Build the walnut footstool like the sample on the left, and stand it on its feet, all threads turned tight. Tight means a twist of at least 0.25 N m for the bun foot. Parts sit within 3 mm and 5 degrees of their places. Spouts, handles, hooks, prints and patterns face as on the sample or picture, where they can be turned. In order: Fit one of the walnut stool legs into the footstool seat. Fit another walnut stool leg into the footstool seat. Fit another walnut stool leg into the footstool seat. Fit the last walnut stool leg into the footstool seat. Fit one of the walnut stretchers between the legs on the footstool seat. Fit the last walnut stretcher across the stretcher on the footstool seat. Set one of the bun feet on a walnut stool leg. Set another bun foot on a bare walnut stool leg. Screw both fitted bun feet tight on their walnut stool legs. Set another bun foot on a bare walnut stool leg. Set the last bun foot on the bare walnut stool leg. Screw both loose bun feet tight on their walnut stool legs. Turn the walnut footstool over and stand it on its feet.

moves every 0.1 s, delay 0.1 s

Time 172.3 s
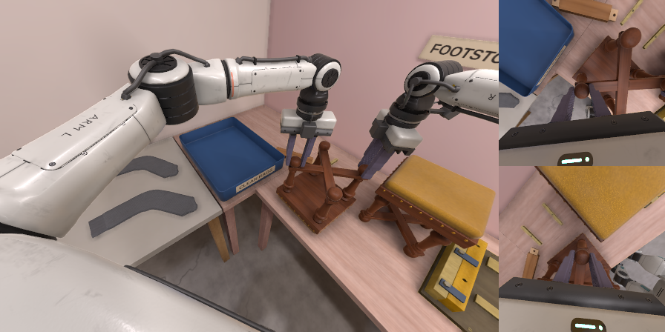C546 R584595335500600500459500409035e600522262 L532595344500600500595500470036e463526316

R500500500501555500500 L501500500500555500500
R500500500500555500500 L501500500500554500500
R500500500500554500500 L501500500500554500500e502501500
R500500500501554500500 L502500499500555500500
R500500500500555500500 L502500499500555500500
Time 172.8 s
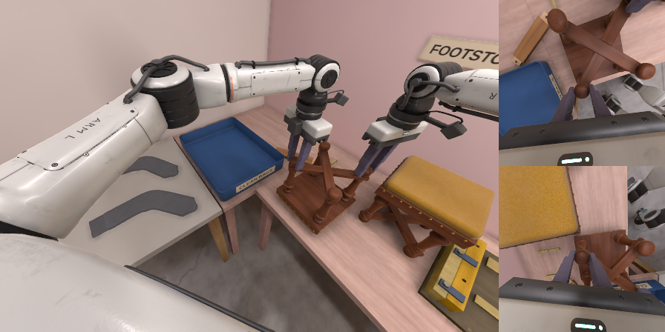C546 R584596335500600500402500478035e600520262 L532596344500600500533500406036e463528316

R500500500500555500500 L502500499500555500500e500500499
R500500500500554500500e497492499 L502500499500555500500
R499500500500554500500 L502500498500555500500
R499500500500555500500 L502500498500555500500
R499500500501555501500 L502500498500555500500
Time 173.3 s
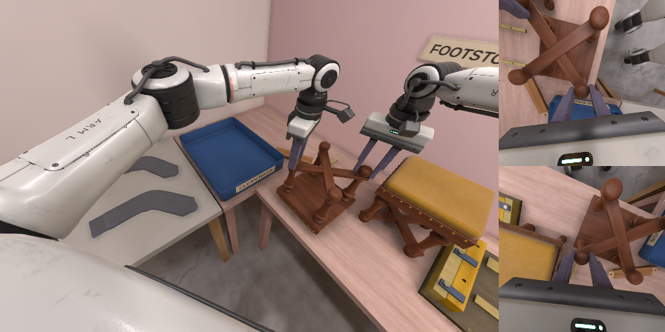C546 R584596335500600500432500573035e598517262 L532596344500600500435500424036e463528316

R499500500500555500500 L501500498500555500500e499501500
R499500500500554500500 L501500498499555500500
R499500500501554501500 L501500498499555500500
R499500500500555501500 L501500498500555500500e501500500
R499500500500555500500 L501500498500555500500
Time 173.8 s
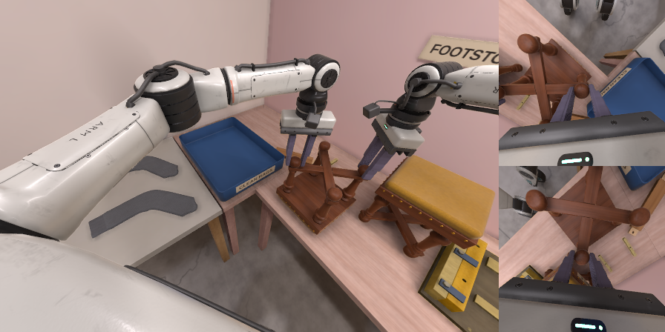C546 R584596335500600500528500596035e597514262 L532596345500600500401500517036e463530316

R500500500500554500500e494491501 L500500498500555500500
R500500500500553500500 L500500498500553500500
R500500500500536500500 L500500498500536500500
R500500500500514500500 L500500498500515500500
R500500500500503500500
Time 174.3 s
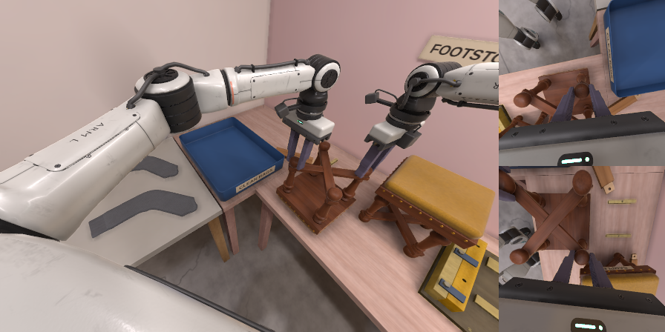C546 R584596335500600500590500544035e595511262 L533596344500600500447500585036e463531316

L500500499
R500500500500500500511 L500500499500499500511
hold
hold
hold
hold
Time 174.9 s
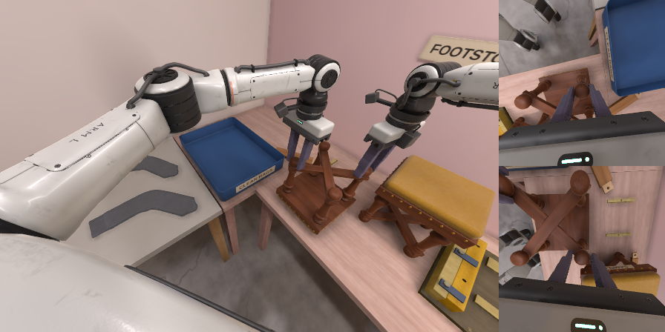C546 R584596335500600500590500543046e595511262 L533596344500600500447500585047e462531316

hold
R500500500500498500500 L500500501500499500500
R500500500500481500500 L500500500500482500500e502496500
R500500500500460500500 L500500500500459500500
R500500500500449500500 L500500500500448500500
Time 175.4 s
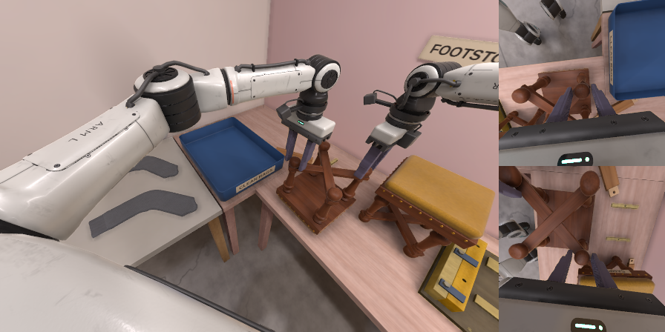C546 R584596335500600500580500560046e595511262 L533596344500600500431500573047e463530316

R500500500500446500500 L500501500499446500500e502499500
R500500500500445500500 L500500500499445500500
R501500500501445500500 L500499500500445500500
R501500500501446500500 L500500500500446500500e500497500
R500500500500446499500 L500501500500446500500
